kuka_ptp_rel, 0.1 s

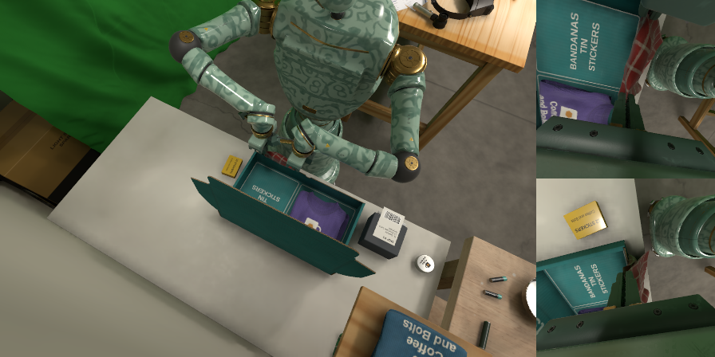R joints 112 24 -108 113 120 -84 21, 426 -61 911, -1 5 -100, -100 1 1, 3. L joints 87 27 -79 113 121 -118 34, 428 66 913, 0 -5 -100, -100 0 0, 3. Torso joints 267. Base. Camera 888 174 1864, -36 -16 -92, -46 89 2

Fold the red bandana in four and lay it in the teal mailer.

R: PTP_REL {A1 -0.78, A2 -0.24, A3 0.07, A4 -1.84, A5 -0.12, A6 -0.12, A7 -1.42}
R: GRIP(5.3)
L: PTP_REL {A1 -0.54, A2 -0.42, A3 0.26, A4 -1.82, A5 -0.71, A6 0.09, A7 -1.57}
L: GRIP(5.3)
